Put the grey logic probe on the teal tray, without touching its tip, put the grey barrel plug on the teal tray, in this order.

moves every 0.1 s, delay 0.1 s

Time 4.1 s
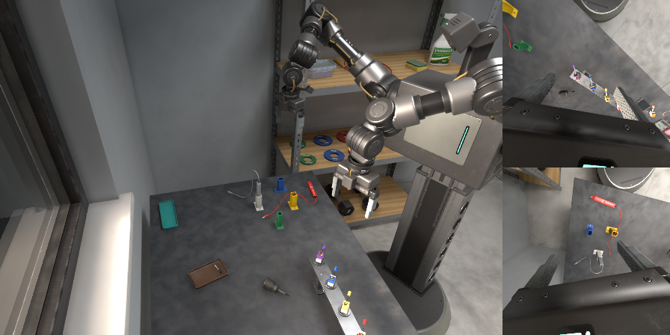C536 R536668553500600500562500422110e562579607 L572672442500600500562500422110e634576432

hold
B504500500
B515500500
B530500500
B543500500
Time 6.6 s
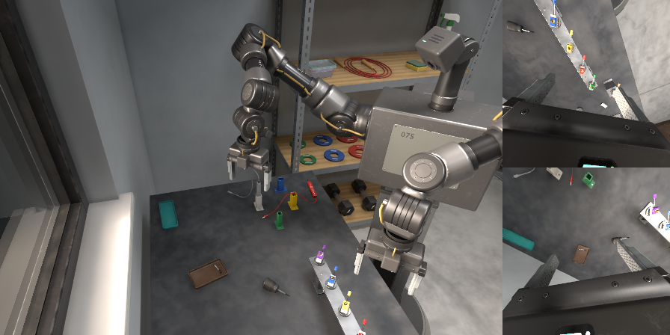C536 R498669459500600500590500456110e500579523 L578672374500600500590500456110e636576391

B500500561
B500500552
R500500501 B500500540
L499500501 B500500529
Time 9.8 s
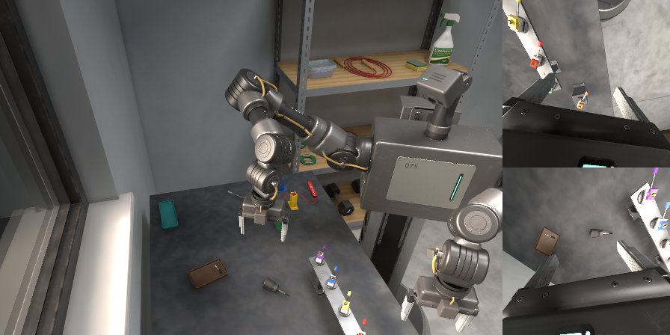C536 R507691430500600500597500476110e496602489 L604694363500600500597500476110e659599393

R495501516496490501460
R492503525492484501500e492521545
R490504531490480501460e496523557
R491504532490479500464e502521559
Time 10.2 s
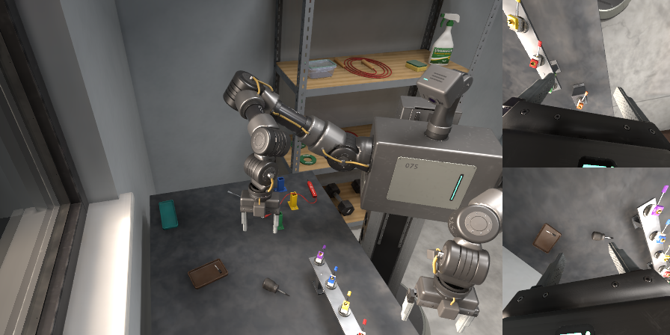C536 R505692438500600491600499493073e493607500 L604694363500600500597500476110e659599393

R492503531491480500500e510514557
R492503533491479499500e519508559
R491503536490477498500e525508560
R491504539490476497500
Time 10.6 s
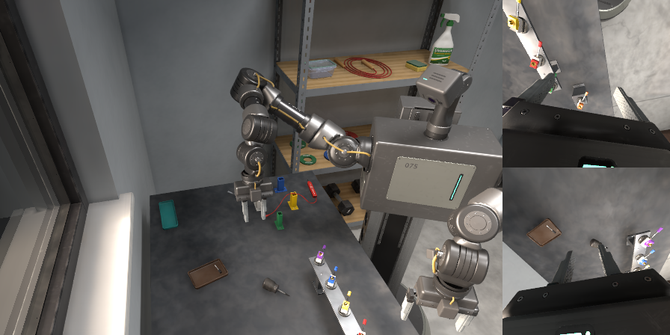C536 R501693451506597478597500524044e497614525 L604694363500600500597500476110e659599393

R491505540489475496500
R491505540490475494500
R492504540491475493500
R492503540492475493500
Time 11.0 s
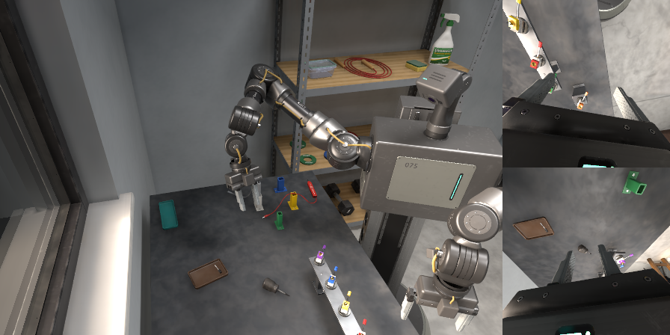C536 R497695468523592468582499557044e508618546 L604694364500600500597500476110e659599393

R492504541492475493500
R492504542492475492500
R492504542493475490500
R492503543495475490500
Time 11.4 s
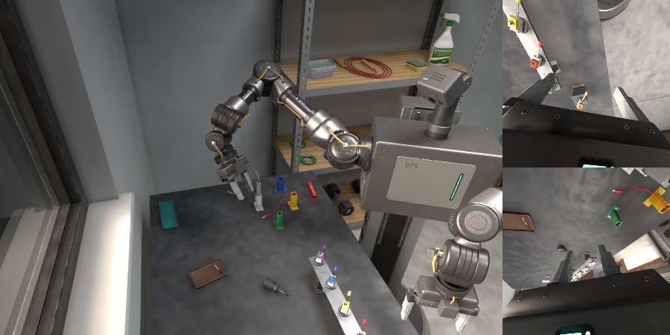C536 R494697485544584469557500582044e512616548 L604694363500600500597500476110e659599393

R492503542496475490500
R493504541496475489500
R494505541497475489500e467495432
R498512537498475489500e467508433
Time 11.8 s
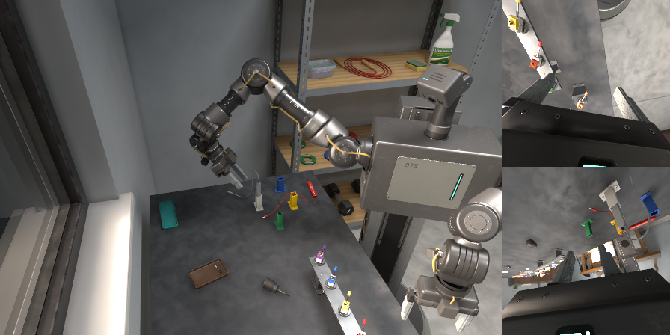C536 R491698503565574483525500597044e503607529 L604694363500600500597500476110e659598393

R503520533500475489500e469519437
R510526527501476489500
R515530520501479490500
R515527513501484492500
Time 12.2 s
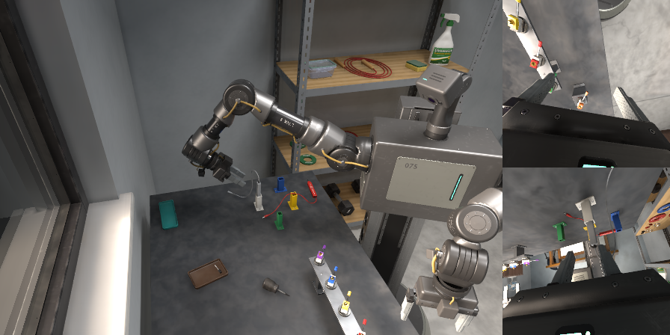C536 R493706516578562507491500600044e491613504 L604694363500600500597500476110e659599393

R511520507501489495500
R506510503501494498500
R503504501
hold
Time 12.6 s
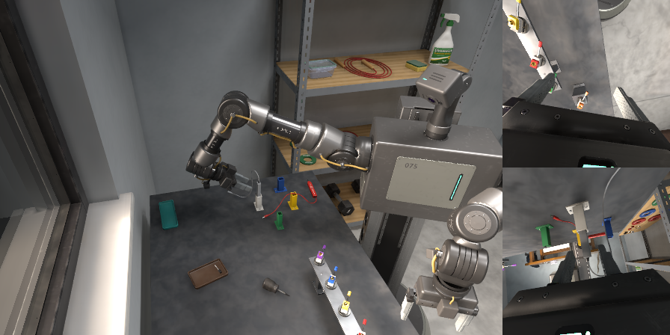C536 R497714519580557518478500597044e486621498 L604694363500600500597500476110e659599393

hold
hold
R505502501
R511506501
R517509501
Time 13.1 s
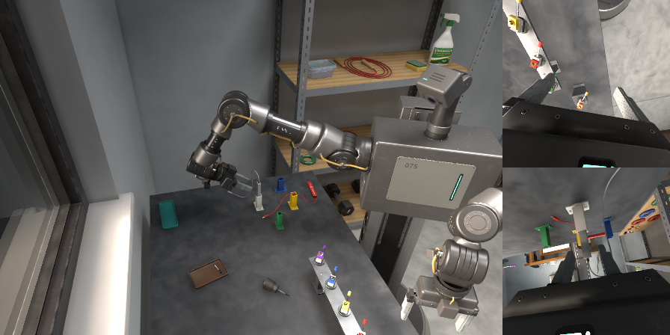C536 R498714519580557518478500597044e487621501 L604694363500600500597500476110e659599393

R519510502
R517509502500499500500
R513507502
R507504501
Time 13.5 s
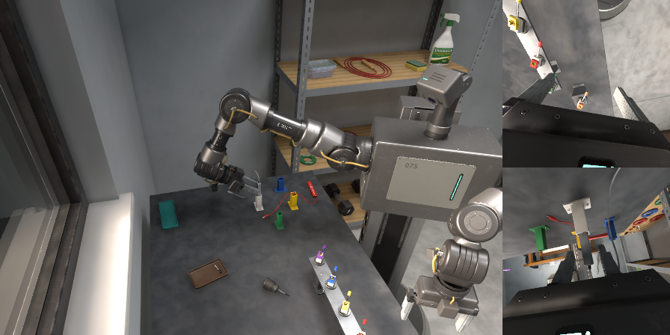C536 R504718519580557519477500597044e487621505 L604694363500600500597500476110e659599393

hold
hold
R500500499500500500460
R500500499500500500460
R501500500500500500460
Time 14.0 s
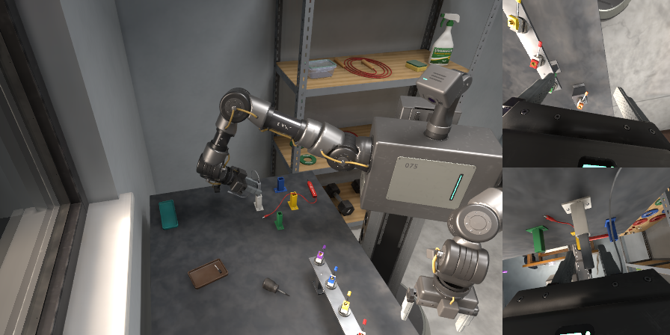C536 R506719520580557519477500597044e487621506 L604694363500600500597500476110e659599393

R501499500500500500463
hold
R500500500
R500499500
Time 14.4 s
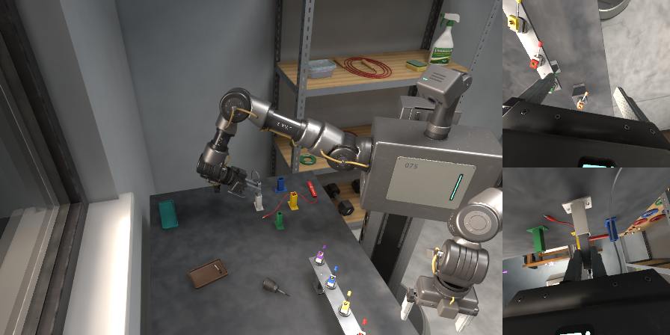C536 R506719520580557519477500597017e488621506 L604694363500600500597500476110e659599393

R500491501
R500481501
R501471500
R501464500
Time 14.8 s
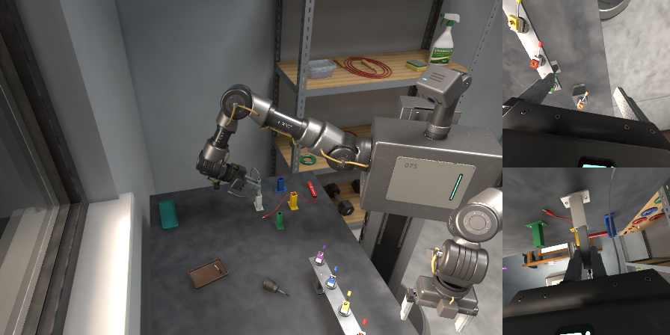C536 R506714520580557519477500597017e489618506 L604694363500600500597500476110e659599393

R499460501
R496458502
R490455507
R484451512
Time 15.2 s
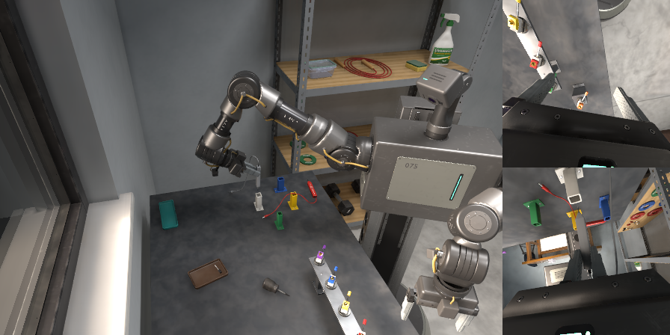C536 R505697520580557519477500597017e494606501 L604694363500600500597500476110e659599393

R481449514
R481450514
R481453513
R482456513500500500500
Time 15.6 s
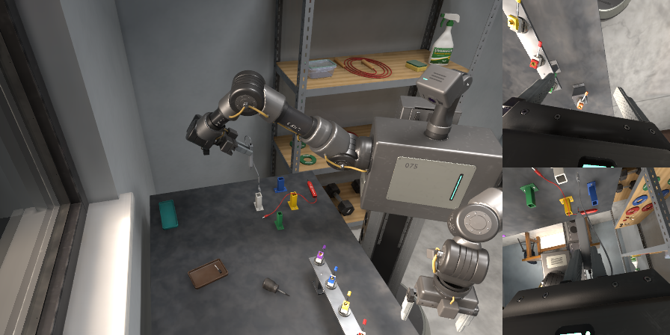C536 R497676526580558519477500597017e497601483 L604694363500600500597500476110e659599393

R487466510
R492477507
R497489504
R500496502
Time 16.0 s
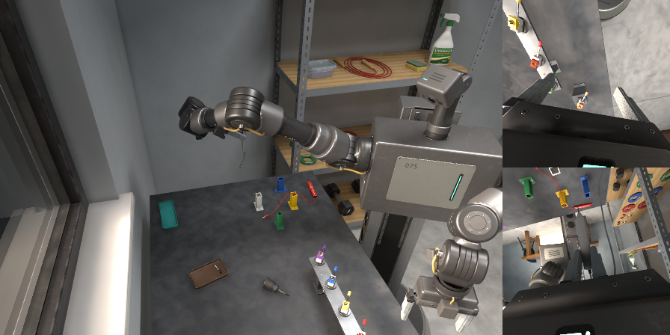C536 R492664529579558519477500597017e495607469 L604694363500600500597500476110e659599393

hold
hold
hold
hold
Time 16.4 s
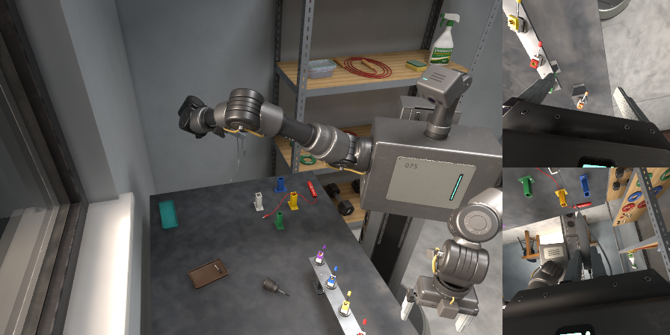C536 R492663530580558519477500597017e495608469 L604694363500600500597500476110e659599393

hold
R500500500
hold
hold
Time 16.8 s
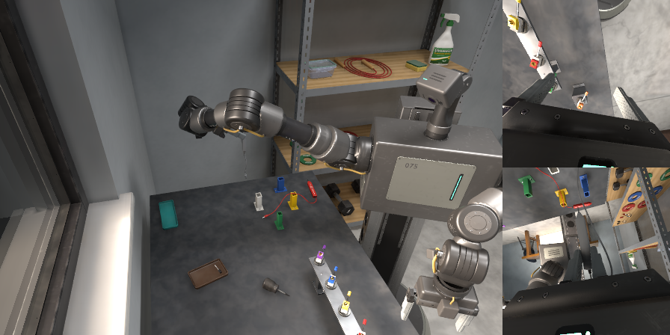C536 R492664530580558519477500597017e494608469 L604694363500600500597500476110e659599393

hold
hold
hold
hold
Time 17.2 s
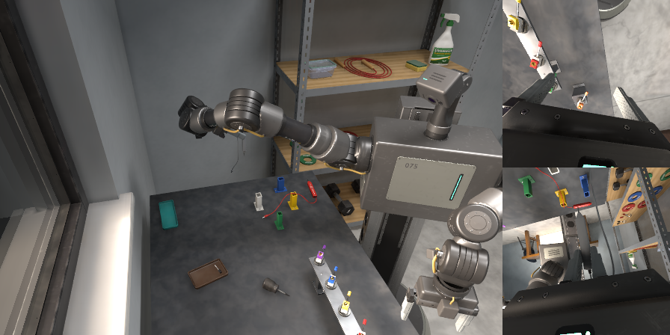C536 R492664530580558519477500597017e494608469 L604694363500600500597500476110e659599393

hold
hold
hold
hold
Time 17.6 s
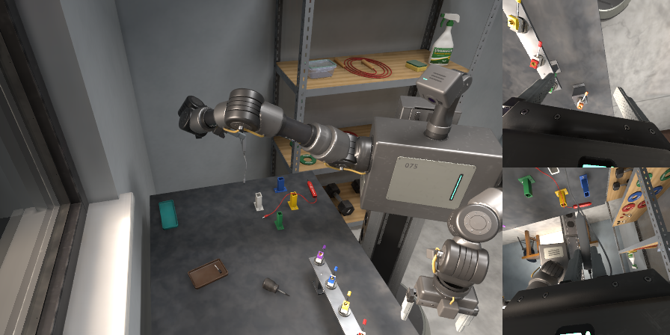C536 R492664530580558519477500597017e494608469 L604694363500600500597500476110e659599393

hold
hold
hold
hold
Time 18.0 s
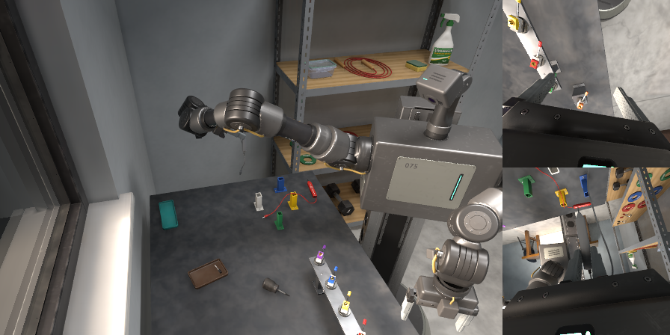C536 R492664530580558519477500597017e494608469 L604694363500600500597500476110e659599393

hold
hold
hold
hold
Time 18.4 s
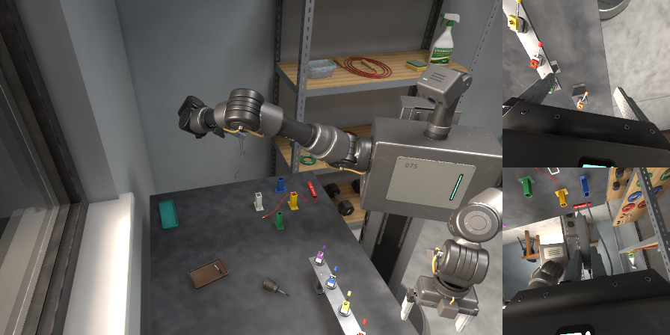C536 R492664530580558519477500597017e494608469 L604694363500600500597500476110e659599393

hold
hold
hold
hold
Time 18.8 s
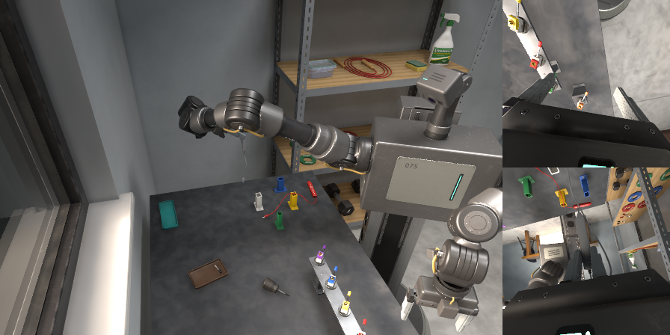C536 R492664530580558519477500597017e494608469 L604694363500600500597500476110e659599393

hold
hold
hold
hold
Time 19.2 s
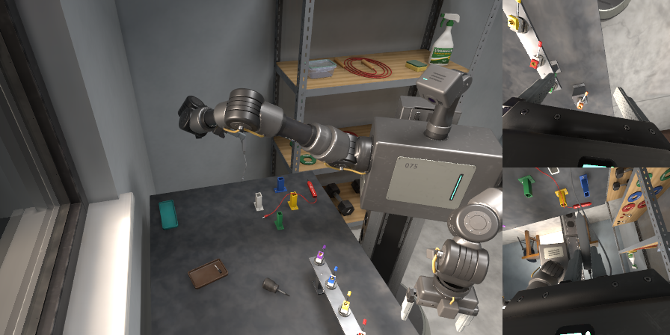C536 R492664530580558519477500597017e494608469 L604694363500600500597500476110e659599393

hold
hold
hold
hold
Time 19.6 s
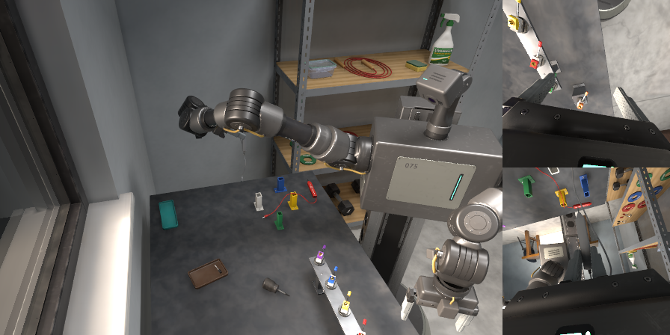C536 R492664530580558519477500597017e494608469 L604694363500600500597500476110e659599393

hold
hold
hold
hold
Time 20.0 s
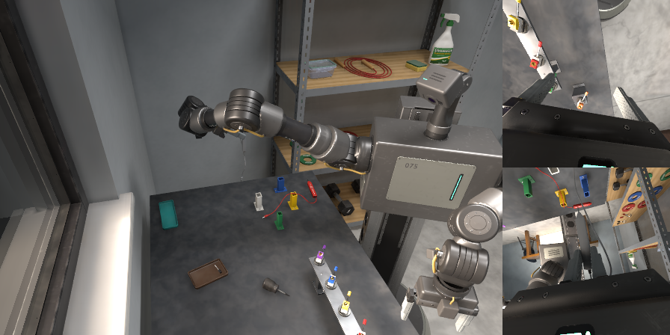C536 R492664530580558519477500597017e494608469 L604694363500600500597500476110e659599393

hold
hold
hold
hold
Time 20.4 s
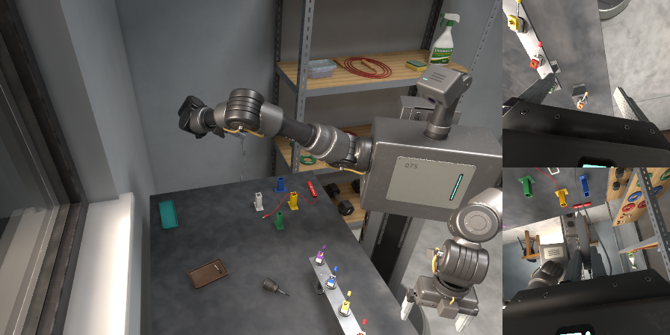C536 R492664530580558519477500597017e494608469 L604694363500600500597500476110e659599393

hold
hold
R499500499500501501500
R498500497499502502500
R496499494499503504500
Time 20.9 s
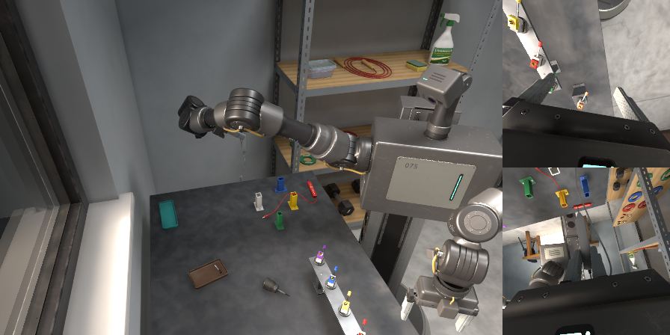C536 R492664529579558518478500598017e495608469 L604694363500600500597500476110e659599393

R494499492499504505500
R493499490499506507500
R491500488498507508500
R489499485498508510500e507486516
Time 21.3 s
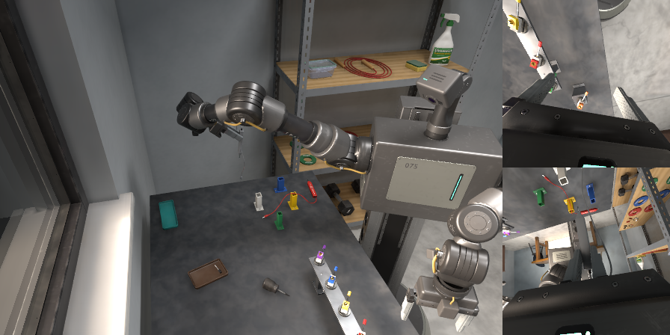C536 R489663526575565512485500599017e496604472 L604694363500600500597500476110e659599393

R487499483499509511500
R485499481499511513500
R483500480500512514500
R482499480500512515500e518475543
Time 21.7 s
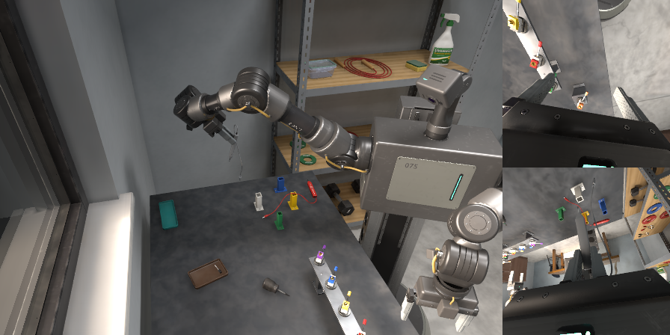C536 R483663518564577501499500600017e499598479 L604694363500600500597500476110e659599393

R482499480500512515500e522475553
R483498480501512516500e523480561
R483498480502513515500e521490560
R482498481503513515500e520495554
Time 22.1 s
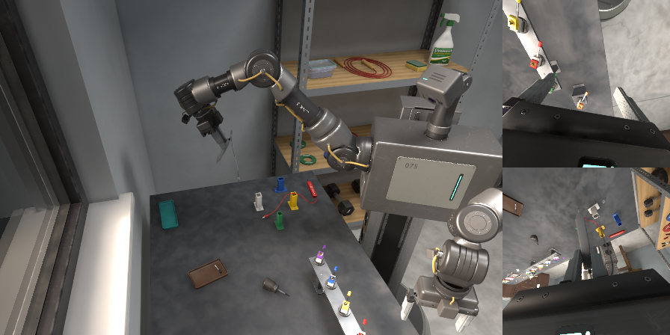C536 R475663510545589493516500599017e508589499 L604694363500600500597500476110e659599393

R482500482504512515500e518498545
R482503483504512516500e516500537
R483504484504513515500e512503530
R484507486505513514500
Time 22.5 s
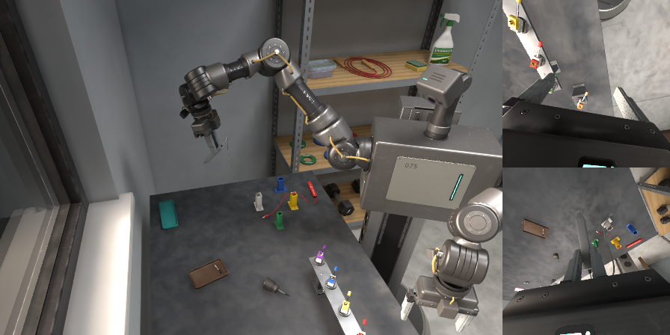C536 R468664503524597492534499594017e515587518 L604694363500600500597500476110e659599393

R484510488506512514500
R483516490507512514500
R482521492507512513500
R480525494507512512500
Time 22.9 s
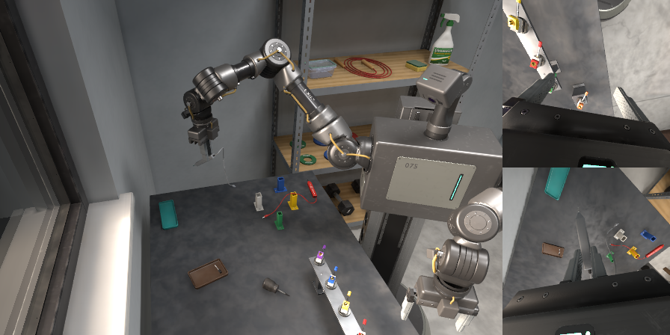C536 R461669498503600499550499587017e516591526 L604694363500600500597500476110e659599393

R479529496507511512500
R477534498508510511500
R475537499508510511500
R473540501508510510500
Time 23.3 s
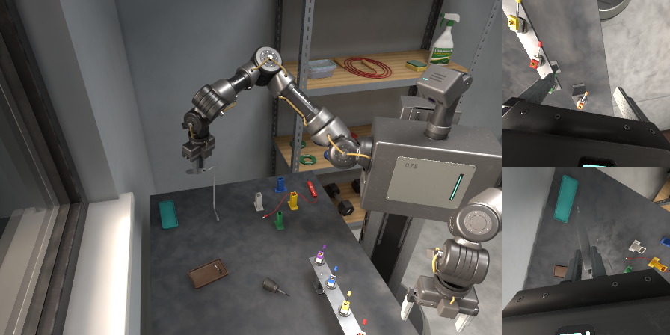C536 R451682497488599510563500577017e509597526 L604694363500600500597500476110e659599393

R471544502509510509500
R470546503509510509500
R469547504509509508500
R469547504509509508500
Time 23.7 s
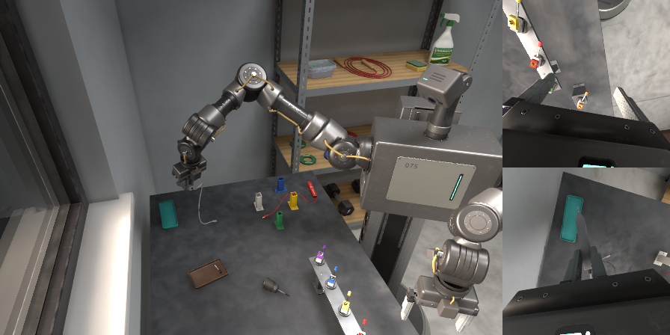C536 R439700497478594524574500567017e498607518 L604694363500600500597500476110e659599393

R470545504509508507500
R472542504508508507500
R475537504507507506500
R479532504507506505500
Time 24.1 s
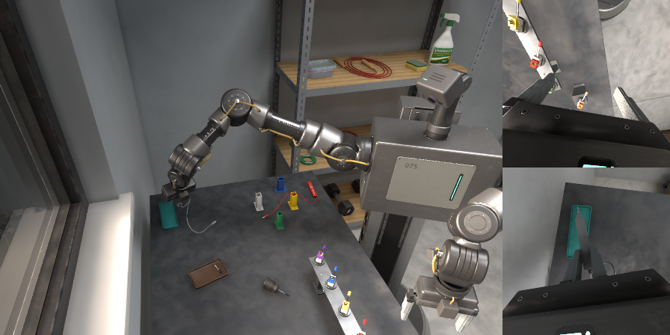C536 R427718498473588538582500558017e486624507 L604694363500600500597500476110e659599393

R482527504506505504500
R486523504505504503500e492528481
R489518503504503502500e495517479
R492512502503502502500
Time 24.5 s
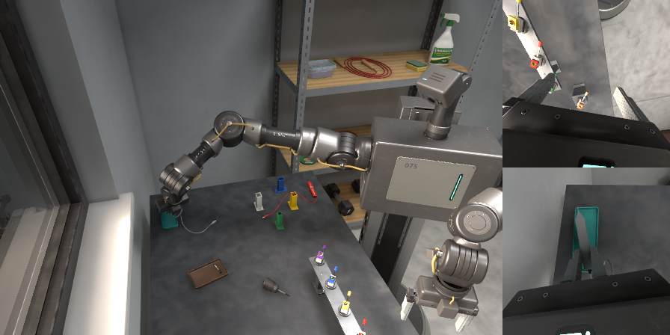C536 R419729500472584547585500552017e481639499 L604694363500600500597500476110e659599393

R495508501502502501500
R497504500
R499501500
hold
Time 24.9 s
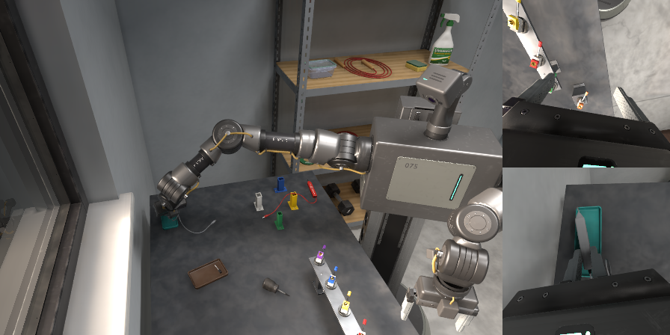C536 R417732500472582549587500550017e480643493 L604694363500600500597500476110e659599393

hold
hold
hold
hold
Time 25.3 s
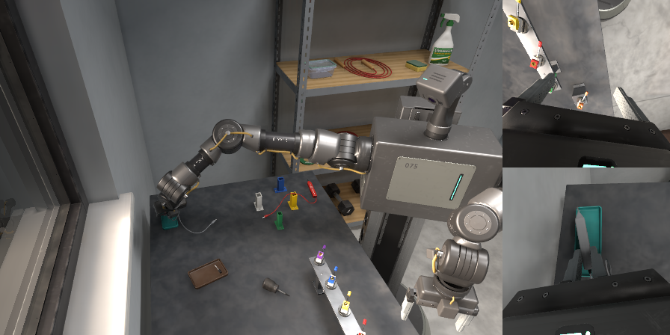C536 R417732500472582549587500550017e480643493 L604694363500600500597500476110e659599393

R501499500
hold
hold
hold
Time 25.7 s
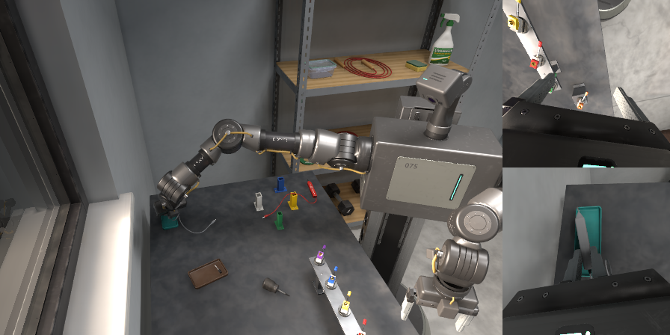C536 R417732500472582549587500550017e480643493 L604694363500600500597500476110e659599393

hold
hold
hold
hold
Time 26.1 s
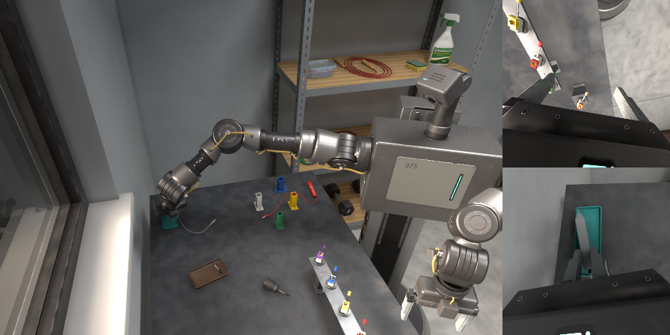C536 R417732500472582549587500550017e480643493 L604694363500600500597500476110e659599393

hold
hold
hold
hold
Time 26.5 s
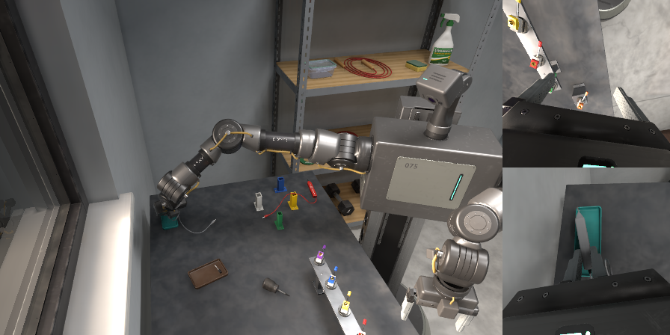C536 R417732500472582549587500550017e480643493 L604694363500600500597500476110e659599393

R499506500500500501500
R498513499
R498516500
R498515499
